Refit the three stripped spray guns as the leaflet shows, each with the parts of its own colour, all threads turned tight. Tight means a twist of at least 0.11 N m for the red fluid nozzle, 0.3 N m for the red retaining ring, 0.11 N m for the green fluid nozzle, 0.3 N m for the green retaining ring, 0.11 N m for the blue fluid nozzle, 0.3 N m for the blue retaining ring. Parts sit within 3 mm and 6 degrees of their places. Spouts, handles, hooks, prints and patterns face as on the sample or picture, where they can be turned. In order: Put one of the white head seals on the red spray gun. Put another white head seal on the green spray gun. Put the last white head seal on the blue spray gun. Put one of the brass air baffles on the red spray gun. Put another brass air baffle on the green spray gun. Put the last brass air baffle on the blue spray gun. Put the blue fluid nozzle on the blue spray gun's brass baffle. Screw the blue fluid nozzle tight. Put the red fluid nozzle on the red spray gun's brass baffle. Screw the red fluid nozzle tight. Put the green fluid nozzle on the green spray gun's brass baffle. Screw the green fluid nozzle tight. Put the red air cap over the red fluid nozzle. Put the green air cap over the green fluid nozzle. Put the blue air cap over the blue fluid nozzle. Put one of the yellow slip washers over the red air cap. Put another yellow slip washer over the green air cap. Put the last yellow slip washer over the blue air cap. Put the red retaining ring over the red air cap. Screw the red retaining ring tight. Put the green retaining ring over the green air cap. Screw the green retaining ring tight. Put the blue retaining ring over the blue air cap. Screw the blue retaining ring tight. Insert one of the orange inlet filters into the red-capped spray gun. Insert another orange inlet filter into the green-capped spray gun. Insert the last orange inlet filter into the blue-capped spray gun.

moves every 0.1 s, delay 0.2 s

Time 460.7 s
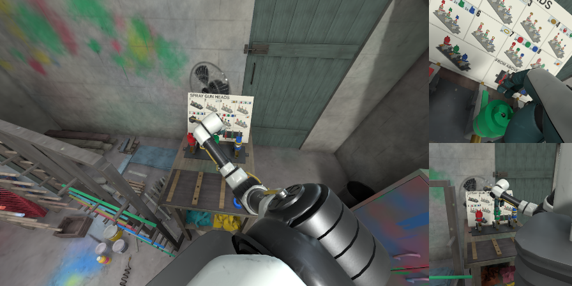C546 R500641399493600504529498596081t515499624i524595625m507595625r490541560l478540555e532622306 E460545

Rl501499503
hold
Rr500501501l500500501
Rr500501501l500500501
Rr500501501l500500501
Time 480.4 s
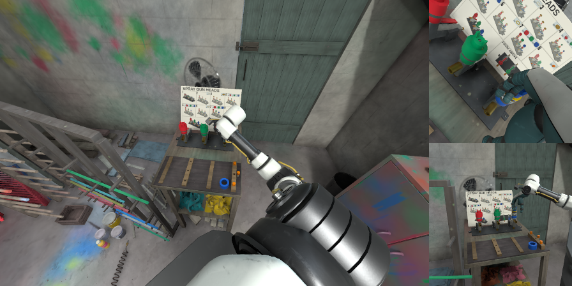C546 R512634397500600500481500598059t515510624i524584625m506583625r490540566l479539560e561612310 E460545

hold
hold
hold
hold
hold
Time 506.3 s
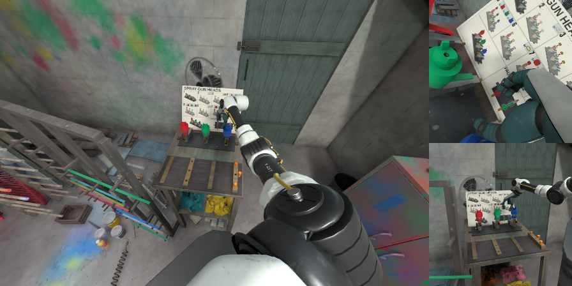C546 R514641429498600501449498586051t532529624i524595625m506594626r490541566l479539560e543599328 E460545

R506505478t464445487
R519504476t469442487
R533503474t474442488
R536502477t480438489
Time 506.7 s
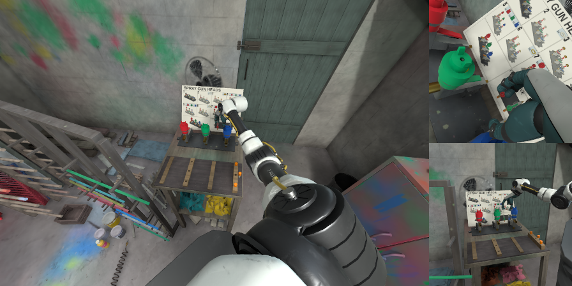C546 R511641424498600501448498585043t510536623i524595625m506594626r490541566l479539560e547603324 E460545

R502496496500500500500t481446496i499483500m500484500
Rt480442497
Rt486447498
R510496493t492458499i500497500
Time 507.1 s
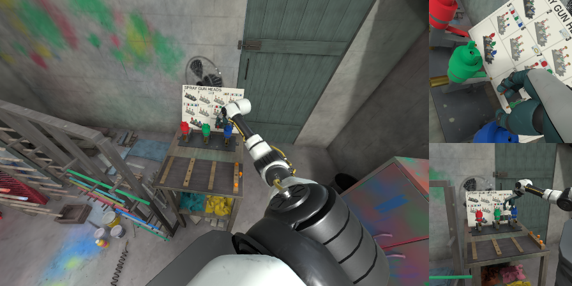C547 R511641421496600502446496584029t507541622i524585626m507585626r490541566l479539560e548604322 E460545

Rt493458500
R509499494t492463500
R508505497t493471499
R504506500t493481498
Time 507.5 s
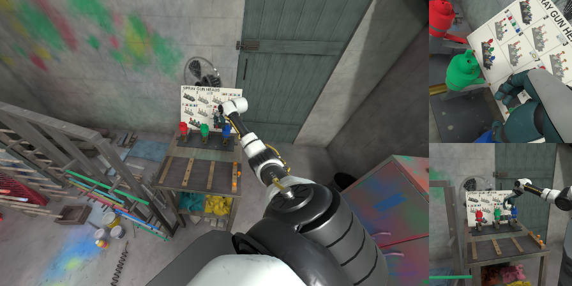C546 R510638423495600503446495584039t511524623i523578626m506579626r490541566l479539560e547603325 E460545

R502505501t496488499
R501504499t496490499
Rt494494499
R501502497t497496499
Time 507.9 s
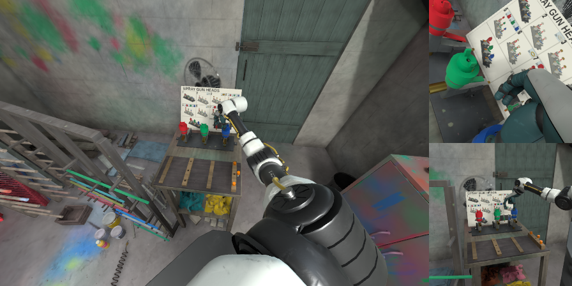C546 R509639424496600502447497585053t512510622i523578626m506578626r490541566l479539560e544603326 E460545

Rt497497499
R501500497t501497500
Rt499499500
Rt501500500
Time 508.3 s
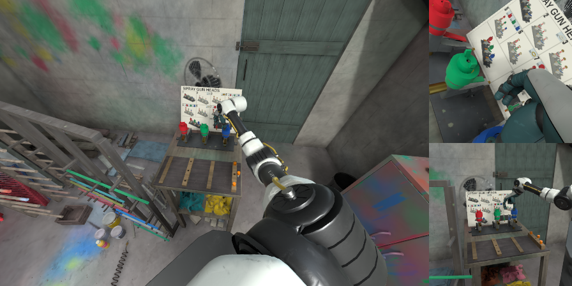C546 R509639423497600501447497585054t511509622i523578626m506578626r490541566l479539560e543603326 E460545

Rt500501500
Rt498503500
Rt499504501
Rt501497501i500507500m500508500
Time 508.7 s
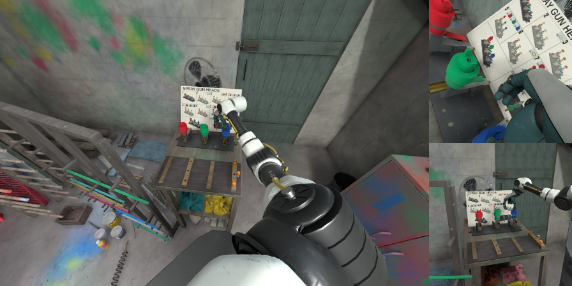C546 R509639423497600501447497585053t511510622i523578626m506578626r490541566l479539560e543603326 E460545

R499498499500500499500t502486501i500516500m500516500
R498497498499500497500t503485501
R497496496t503487500
R497495494t503498501
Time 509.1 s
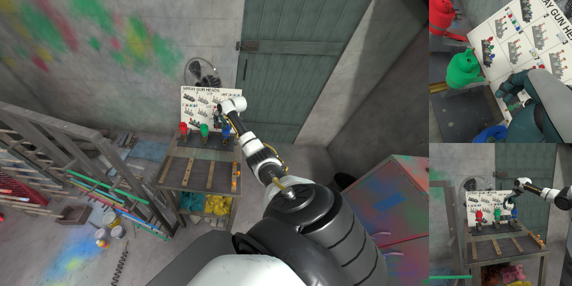C546 R509639423498600501447498585072t512503623i524590626m507590626r490541566l479539560e542603326 E460545

R501496492t502502501
R506497491
R513499491
R517501492t500501500
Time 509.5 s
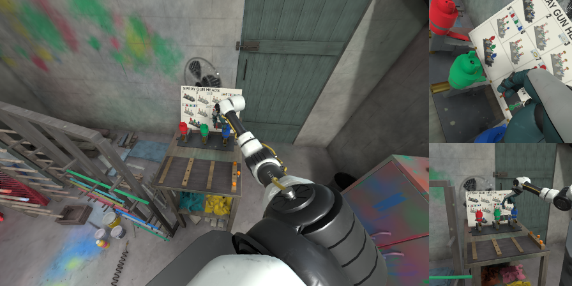C546 R509638421500600501447499585081t515498624i523594626m507594626r490541566l479539560e544604325 E460545

R518504494
R517506497
R512508498
R508508499
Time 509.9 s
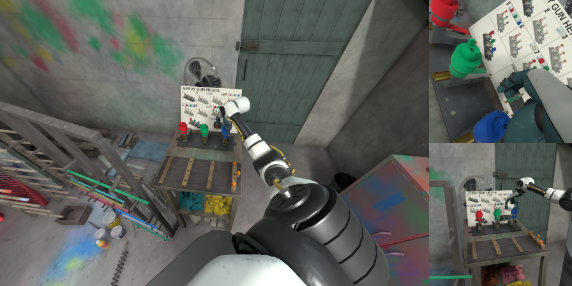C546 R515639419499600501447499585080t515499624i523594626m507594626r490541566l479539560e551604323 E460545

R504505498
hold
hold
hold
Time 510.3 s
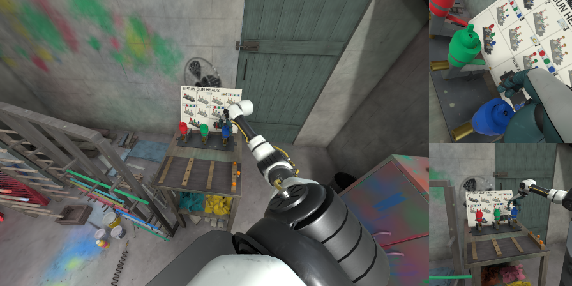C546 R518643419499600501447499585080t515499624i523594626m507594626r490541566l479539560e553604322 E460545

hold
R499498499
hold
R498498499
R499498499
hold
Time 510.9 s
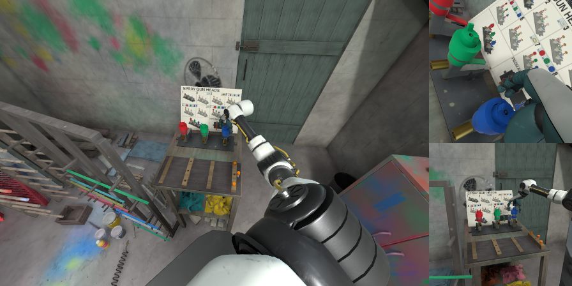C546 R518642419499600501447499585080t515499624i523594626m507594626r490541566l479539560e553604322 E460545

hold
R500496499500493500500t500512500i500490500m500490500
R500494499500485500500t500513500i500489500m500488500
R500492499500476500500t500512500i500489500m500488500
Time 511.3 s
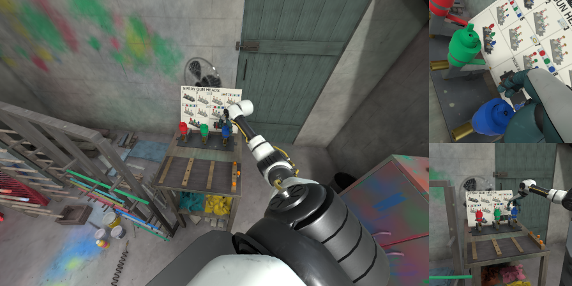C546 R517643419499600501446499584079t515500624i523594626m507594626r490541566l479539560e553604323 E460545

R500492498500471500500t500501500i500500499m500499500
R500490498500468500500t500507500i500497500m500497499r500500499l500500499
R501490498500468500500t499500500i500499500r499500500l500501500
R500491499500472500500t500507499i500495500m500494499r500500499l500500499
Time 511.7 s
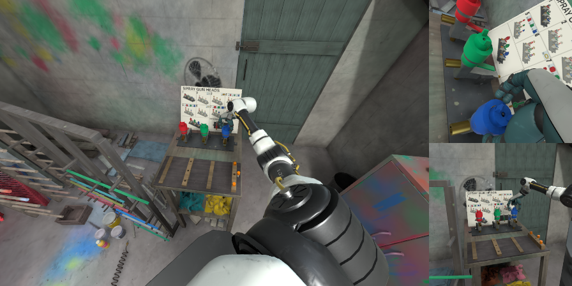C546 R517641419500600500422500563057t515511624i523584625m506583626r490541566l479539559e551597328 E460545

R499493498500478500500t500501500m500498500r500500501l500500501
R499495497501487500500t500507500i500497500m500498500r500500499l500499500
Rt500498500i500499500m500501500r500500501l500500501
Rt500498500
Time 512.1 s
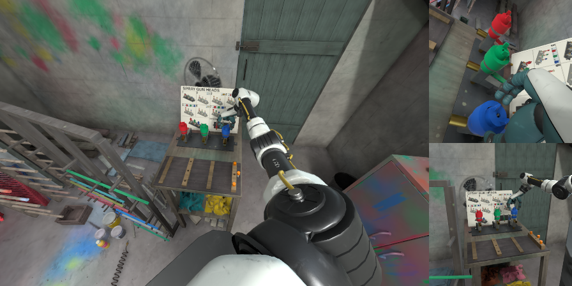C546 R517638419499600500405499532047t515516624i523579625m506578625r490540566l479539559e543588335 E460545

hold
hold
hold
hold
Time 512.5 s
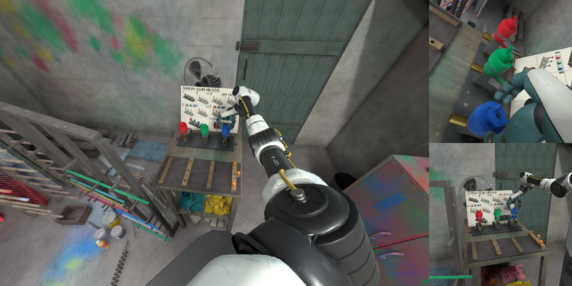C546 R518638419499600501405499530048t515516624i523578625m506579625r490540566l478539560e543588335 E460545

R499497497
hold
hold
hold
Rt500512500i500488500m500489500
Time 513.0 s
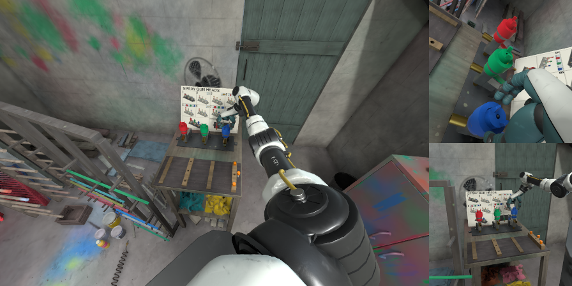C546 R518638419499600501405499531048t515516624i523578625m506579625r490540566l478539560e543589334 E460545

hold
Rt500511500i500488500m500489500
Rt500503500i500495500m500496500
Rt500498500i500501500m500496501
Rt500504499i500498499m500499500r500500499l500500499
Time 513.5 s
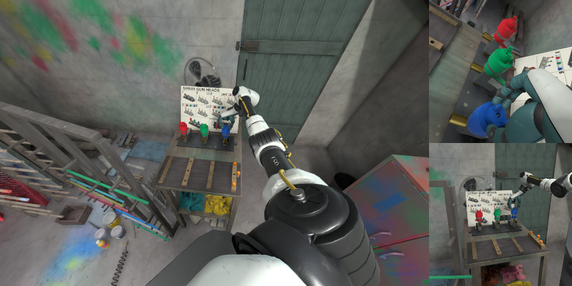C546 R518638419499600501405499531026t515526625i524566626m506567625r490540566l478539560e543588334 E460545

Rt501511497i499495498m500497498r500500497l501500497
hold
Rt501508498i499496499m500498499r500500497l501501497
Rt501508498i500495499m500497499r500500497l501500497
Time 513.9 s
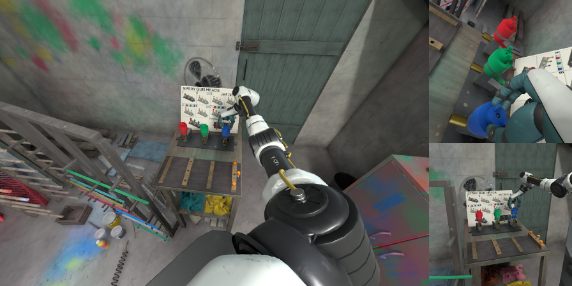C546 R518638419499600501405499531024t515527624i524566625m506567625r490540564l479539558e543588334 E460545

Rr500500497l500500498
Rt500509498i499494499m500496499r500500497l500500498
Rr500500497l500500498
R500498497500501500500t500510498m500495499l500501498
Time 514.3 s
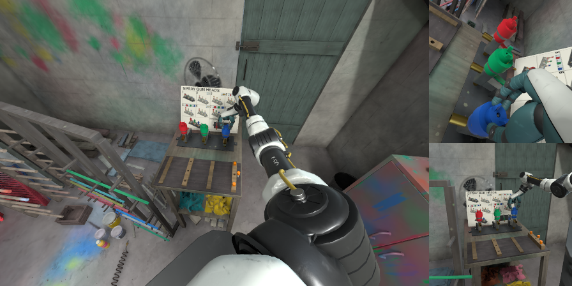C546 R518638419499600501405499531024t515527624i524565625m507567625r490540561l479539555e543589334 E460545

R500498498500507500500t501510498r500501498l500501498
R500498498500514500500
R500498497500517500500t501511497r499501498l500501499
R500498497500518500500l500501499
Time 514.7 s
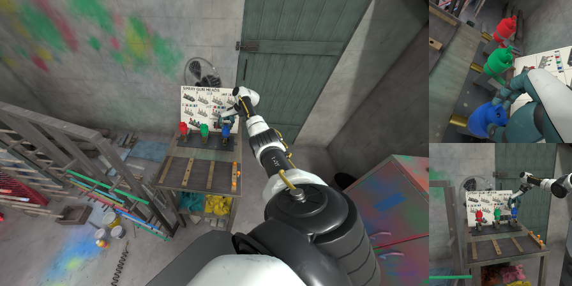C546 R518638419499600500407499536024t515527624i524565625m507566625r491541558l479540552e546591333 E460545

R499498498500518500500m499495498r499501499
R499498498501519500500r500502499
R499498498501518500500
R500498498500518500500
